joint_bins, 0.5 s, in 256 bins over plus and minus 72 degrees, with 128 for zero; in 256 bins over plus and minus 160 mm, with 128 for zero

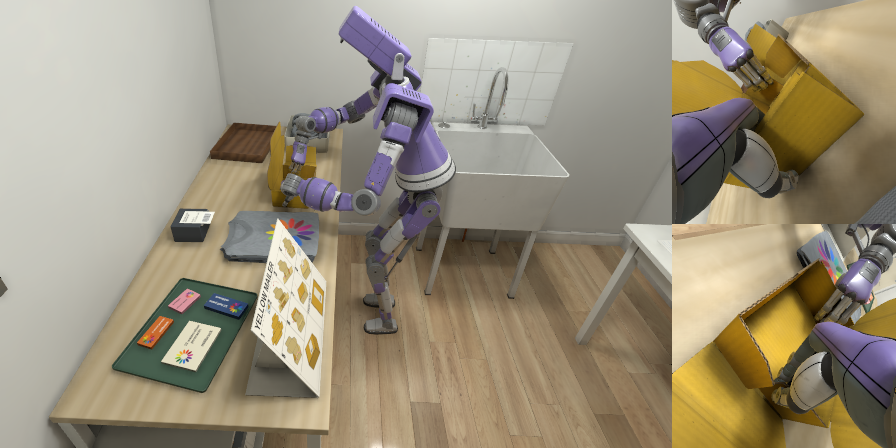R joints 53 40 -50 103 61 -65 -57, 464 -108 849, 34 -14 -93, -7 98 -17, 0, tips 15 37 124, 20 52 126, 4 50 124, -12 46 121. L joints 36 30 -23 92 74 -63 -85, 482 114 827, 37 -16 -91, 3 99 -16, 23, tips 16 -30 123, 21 -67 124, 4 -69 124, -12 -68 121. Torso joints 478. Base. Camera 229 1553 1796, 2 -80 -60, -100 -4 3

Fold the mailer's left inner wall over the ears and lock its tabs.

128 128 128 128 128 128 128 0 128 128 128 128 128 128 128 128 128 128 128 128 127 128 129 127 131 128 126 35 128 122 127 128 134 128 128 134 128 128 137 128 128 128 128 128
